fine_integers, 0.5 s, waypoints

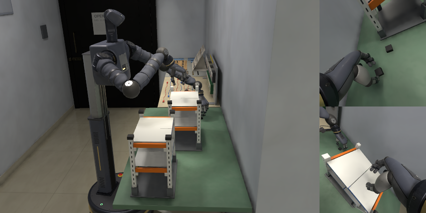R 512 -104 394, -1 1 -100, 87 50 0, 40, tips 15 19 124, 23 74 125, 6 75 125, -10 40 66, -21 39 60. L 610 263 43, 0 0 -100, -52 85 0, 40, tips 15 -19 125, 24 -74 125, 6 -74 125, -10 -40 66, -21 -39 60. Base. Camera 843 -1792 903, -24 90 -36, 97 25 -4
51196,-10403,39438,-15640,-27109,-73,3989,1512,1935,12406,2347,7394,12504,619,7453,12505,-963,4023,6610,-2136,3863,6000,61020,26255,4338,8559,-30191,56,4027,1503,-1902,12456,2390,-7434,12544,626,-7424,12517,-984,-3999,6581,-2139,-3880,5959,0,0,0

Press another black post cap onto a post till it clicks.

51191,-10417,39436,-15639,-27108,-74,3960,1491,1914,12405,2349,7385,12506,698,7437,12504,-970,4019,6577,-2116,3859,6006,60727,26217,1682,8430,-30234,-75,4007,1510,-1855,12473,2388,-7452,12547,557,-7438,12511,-986,-4001,6595,-2113,-3873,5937,3,0,-2
